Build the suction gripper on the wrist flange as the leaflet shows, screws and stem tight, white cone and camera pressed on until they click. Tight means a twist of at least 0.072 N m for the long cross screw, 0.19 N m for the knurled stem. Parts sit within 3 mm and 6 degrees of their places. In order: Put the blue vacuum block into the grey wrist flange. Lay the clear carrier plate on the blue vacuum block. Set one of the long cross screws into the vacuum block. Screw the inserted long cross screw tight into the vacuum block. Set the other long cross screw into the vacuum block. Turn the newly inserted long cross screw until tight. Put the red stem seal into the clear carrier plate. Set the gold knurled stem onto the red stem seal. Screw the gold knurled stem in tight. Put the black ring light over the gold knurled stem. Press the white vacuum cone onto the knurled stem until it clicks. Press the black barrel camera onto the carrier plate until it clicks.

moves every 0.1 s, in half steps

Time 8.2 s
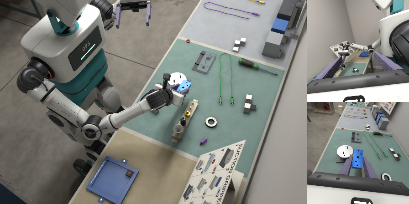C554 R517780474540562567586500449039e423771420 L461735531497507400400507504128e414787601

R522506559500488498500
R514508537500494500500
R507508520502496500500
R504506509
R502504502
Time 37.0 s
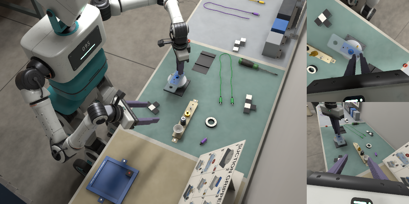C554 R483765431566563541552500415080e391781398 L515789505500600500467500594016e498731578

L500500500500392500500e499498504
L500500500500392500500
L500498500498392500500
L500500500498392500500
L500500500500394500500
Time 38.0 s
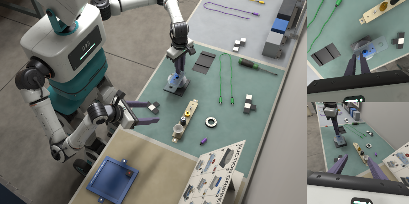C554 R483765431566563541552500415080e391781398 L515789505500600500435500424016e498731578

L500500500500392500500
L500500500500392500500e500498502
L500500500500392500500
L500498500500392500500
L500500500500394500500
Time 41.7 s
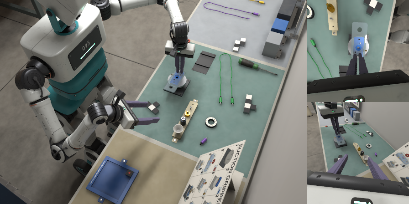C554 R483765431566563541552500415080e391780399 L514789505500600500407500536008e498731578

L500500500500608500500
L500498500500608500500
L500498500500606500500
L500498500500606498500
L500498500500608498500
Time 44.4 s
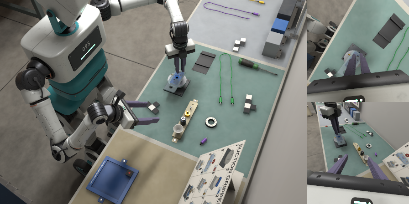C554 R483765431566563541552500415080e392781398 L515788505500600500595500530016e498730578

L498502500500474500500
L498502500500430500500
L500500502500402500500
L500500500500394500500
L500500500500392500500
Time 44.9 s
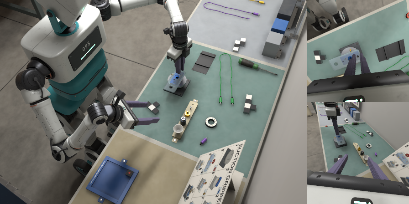C554 R483765431566563541552500415080e392781398 L514789505500600500556500583016e498730578

L500500500500392500500
L500500500500392500500
L500502500498392502500
L500502500498392502500e500494502
L500500500500394500500
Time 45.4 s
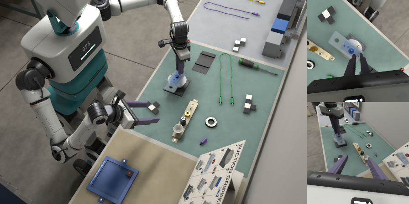C554 R483765431566563541552500415080e392781398 L514789505500600500457500590016e498730578

L500498500500394500500
L500500500500392500500
L500500502500392500500
L500500500500392500500
L500500500500392500500
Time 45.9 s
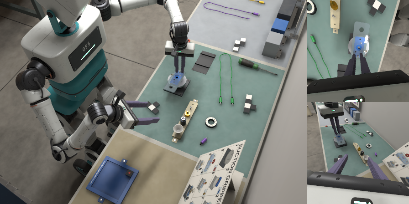C554 R483765431566563541552500415080e392781398 L514789505500600500400500508016e498731578

L500500500498392500500
L500500500498392500500
L500500500500392500500e500496500
L500500500500394500500
L500500498500394500500
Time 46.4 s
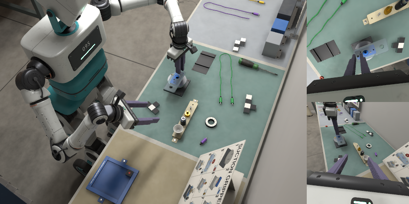C554 R483765431566563541552500415080e392781398 L514789505500600500443500418016e498731578

L500502500500392500500
L500500500500392500500
L500500500500392500500
L500500500500392500500e500496502
L500500500500392500500
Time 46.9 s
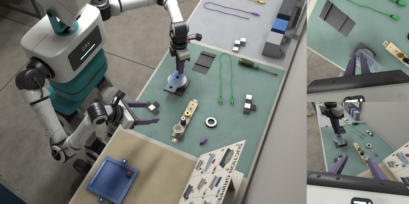C554 R483765431566563541552500415080e391781398 L514789505500600500542500409016e498731578

L500500500500392500500
L500500500500392500500
L500500500500392500500
L500500500500418500500
L500500500500462500500
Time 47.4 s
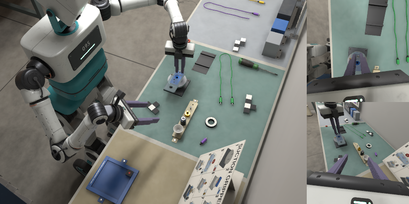C554 R483765431566563541552500415080e391781398 L514789505500600500599500483016e498732578

hold
hold
hold
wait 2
L500502500
hold
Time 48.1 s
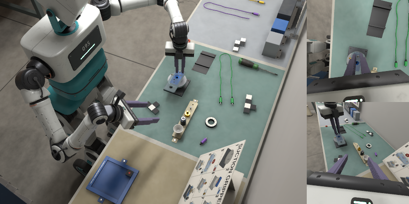C554 R483765431566563541552500415080e391781398 L514789505500600500599500487016e498732578

hold
hold
L500500500500500500484
hold
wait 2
L500500500500524500500
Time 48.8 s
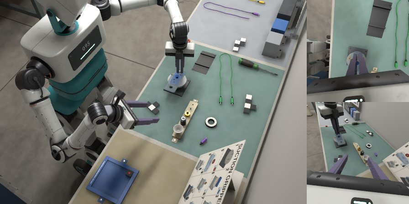C554 R483765431566563541552500415080e391781398 L514789505500600500599500487008e498732578

L500500500500570500500e499494504
L500500500500598500500
L498500500500606500500
L498500500500608500500
L498500500500608500500
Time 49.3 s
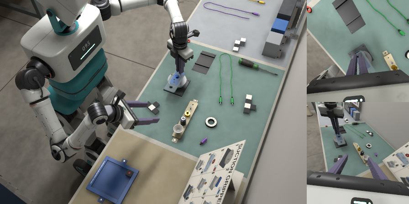C554 R483765431566563541552500415080e391781399 L515789505500600500554500416008e498732578

L498500500500608500500
L498500502500608500500
L498500502500608500500
L498500502502608500500e500494502
Re504502499 L498498502502608500500
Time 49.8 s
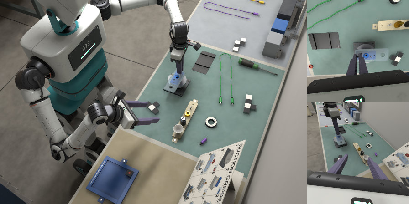C554 R483765431566563541552500415080e391780399 L515789505500600499454500411008e498731578

L498498502502608500500e500498502
Re504502499 L498498502502608500500
L500498502500608500500e500496502
L500498502500606500500
L500498502502606500500
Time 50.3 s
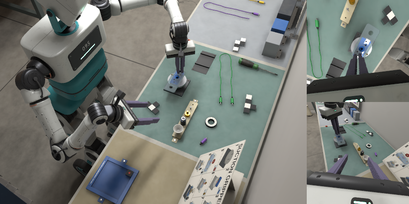C554 R483765431566563541552500415080e391781398 L514789505500600499400500495008e498731578

L500498502502608500500
L500498502500608500500
L500498502500608500500
L500498502502608498500e500494502
Re504502499 L500498502502608498500
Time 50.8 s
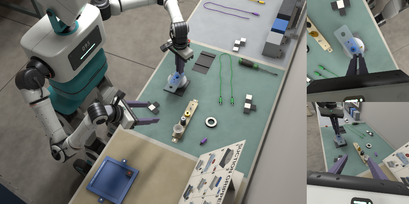C554 R483765431566563541552500415080e391780399 L514789505500600500445500584008e498731578

L500498502500608500500e500498502
L500498502502608500500
L500498502502606500500
L500498500500606500500
L500498500500608500500
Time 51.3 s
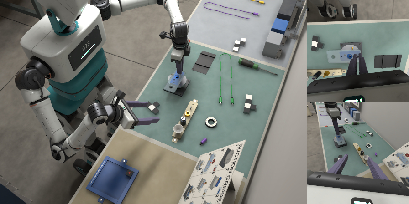C554 R483765431566563541552500415080e391781399 L514789505500600500544500590008e498731578

L500498500500608498500
L500498500500608498500e500494502
L500498500500584500500
L500498500500538500500
hold
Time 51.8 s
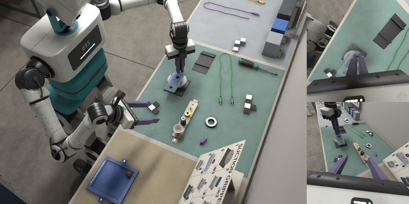C554 R483765431566563541552500415080e391781399 L514789505500600499595500531008e498731578

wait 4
L500496500
hold
hold
L500496500500502500510
L500496500500502500508
hold
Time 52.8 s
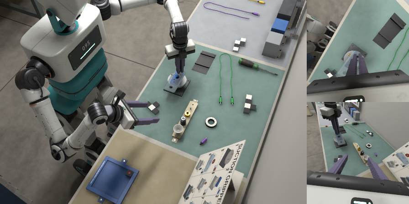C554 R483765431566563541552500415080e391781399 L514789505500600500595500530008e498731578

hold
hold
hold
L498502500502474500500
L498502500500430500500
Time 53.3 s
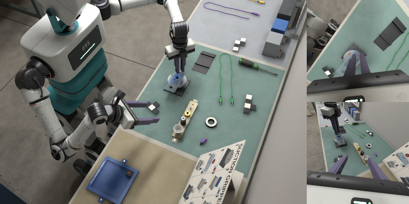C554 R483765431566563541552500415080e391781399 L514789505500600500589500545016e498730578

L500500500500402500500
L500500500500394500500
L500500500500392500500
L500500500500392500500
L500502500500392500500
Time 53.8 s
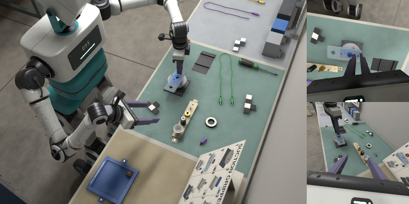C554 R483765431566563541552500415080e391781399 L514789505500600500508500600016e498731578

L500502500498392500500e499496504
L500500500498392500500
L500498500500392502500
L500500500500392502500
L500500500500392500500
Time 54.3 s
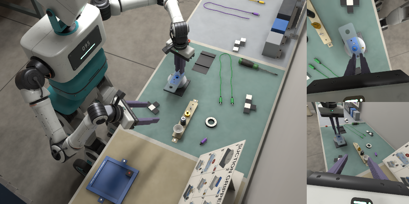C554 R483765431566563541552500415080e391781399 L514789505500600500417500556016e498731578

L500500500500394500500
L500500500498394500500
L500500500500392500500e499496504
L500500500500392500500
L500500500500392500500
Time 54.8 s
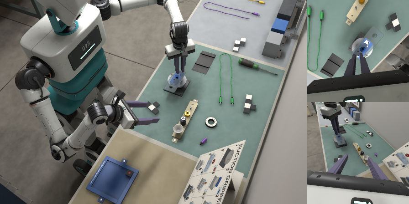C554 R483765431566563541552500415080e391781399 L514789505500600500409500458016e498731578

L500502500500392500500
L500500500500392500500
L500500500500392500500
L500500500500392500500
L500500500500394500500
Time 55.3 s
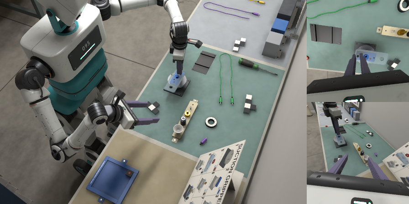C554 R483765431566563541552500415080e391781399 L514789505500600500491500400016e498733578

L500500500500394500500e500496500
L500500500500392500500
L500500500500392500500
L500500500500392500500
L500500500500392500500
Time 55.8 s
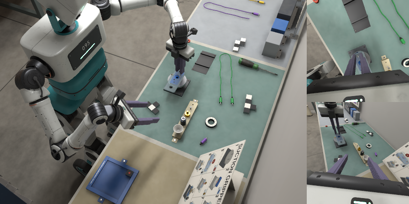C554 R483765431566563541552500415080e391781399 L514789505500600500582500442016e498733578

L500500500500392500500
L500500500500418500500
L500500500500462500500
hold
hold
hold
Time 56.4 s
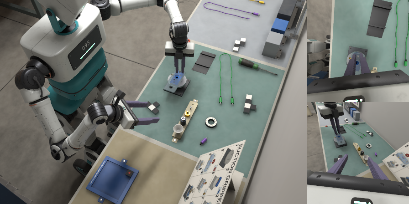C554 R483765431566563541552500415080e391780399 L514789505500600500599500487016e498733578

hold
hold
L500502500
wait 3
L500500500500500500484
hold
hold
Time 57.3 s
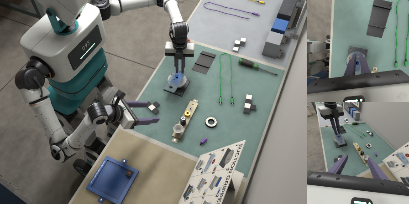C554 R483765431566563541552500415080e391780399 L514789505500600500599500486014e498734578

hold
hold
hold
L500500502500524500500e499494504
L500500502500568500500
L500500500500598500500
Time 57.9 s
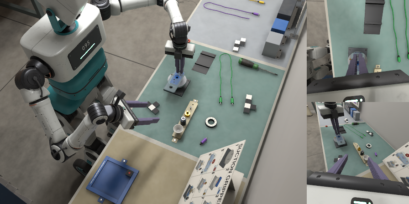C554 R483765431566563541552500415080e391780399 L514789505500600499593500463008e498733578

L500500500502608500500
L500500500502608500500
L500500502500608500500
L500500502500608500500
L500500502500606500500e499494504
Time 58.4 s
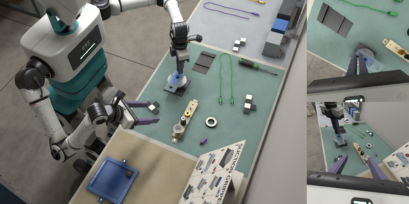C554 R483765431566563541552500415080e391780399 L514789505500600500514500401008e498733578

L500500500500606500500
L500500502500608500500
L500500502500608500500
L500500502500608500500
L500500502500608498500
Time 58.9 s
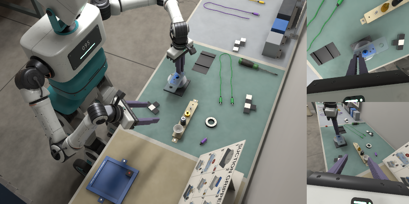C554 R483765431566563541552500415080e391780399 L514789505500600499422499437008e498732578

L500500502500608498500
L500500502502608500500
L500500502502608500500e503490496
Re502500498 L500500502502608500500
L500498502502606500500
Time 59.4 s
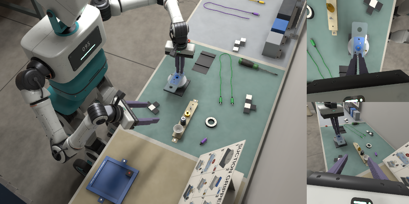C554 R483765431566563541552500415080e392781398 L514789505500600500407500536008e498731578

L500498502500606500500
L500498502500608500500
L500498502500608500500
L500498502500608498500
L500498502500608498500
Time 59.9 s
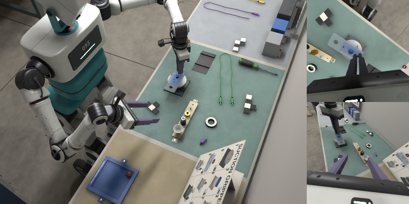C554 R483765431566563541552500415080e391781399 L514789505500600499484501599008e498731579

L500498502502608500500
L500498502502608500500
L500498502502608498500
L500498502500608498500
L500498502500608500500
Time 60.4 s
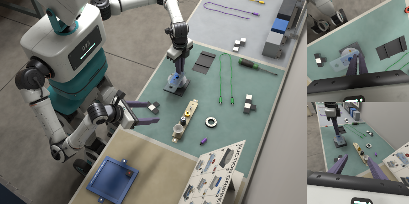C554 R483765431566563541552500415080e391781399 L514789505500600499577500563008e498731578

L500498502502582500500
L500498502502538500500
hold
hold
L500498500500498500510
L500498500500498500508
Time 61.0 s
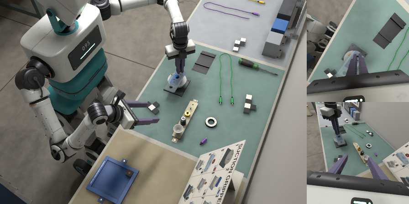C554 R483765431566563541552500415080e391781399 L514790505500600500595501530008e498731578

hold
hold
L500500500500492500500
L500500500500454500500
L500500500500414500500
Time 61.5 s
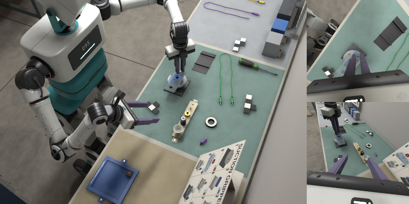C554 R483765431566563541552500415080e391781399 L514789505500600500589500545016e498731578

L500500500500396500500e500498502
L500502500500392500500
L500500500500392500500
L500500500500392500500
L500500500500392500500
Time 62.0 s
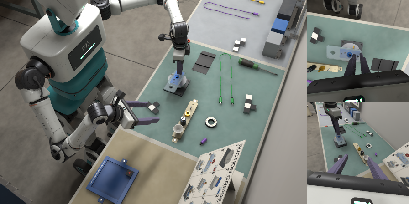C554 R483765431566563541552500415080e391781399 L515789505500600500507500600016e498731578

L500500500500392500500e499498504
L500500500498392500500
L500500500498392500500
L500500500500394502500
L500500500500394502500
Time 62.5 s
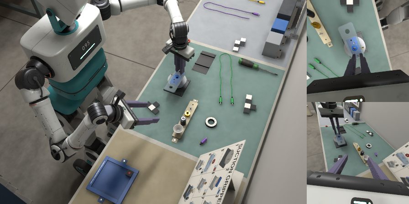C554 R483765431566563541552500415080e391780399 L515789505500600500418500557016e498732578

L498500500500392500500e499498504
L500500500500392500500
L500500500500392500500
L500500500500392500500
L500500500500392500500
